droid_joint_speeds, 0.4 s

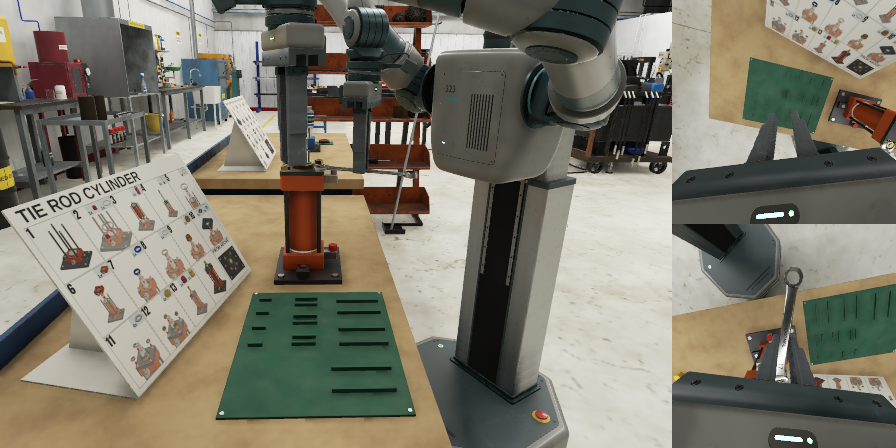R joints 134 8 -119 116 -54 57 134, 448 18 247, 1 0 -100, 75 66 1, 17. L joints 107 29 -89 78 -78 102 -138, 684 184 318, 0 0 -100, -15 -99 0, 25. Torso joints 636. Base. Camera 962 745 430, -50 -80 -33, -85 53 1

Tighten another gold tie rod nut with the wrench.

[0.11, 0.03, 0.09, -0.15, 0.21, 0.19, 0.02, 1.00, 0.00, 0.00, 0.00, 0.00, 0.00, 0.00, 0.00, 0.80, 0.000, 0.001, 0.000, 0.000]
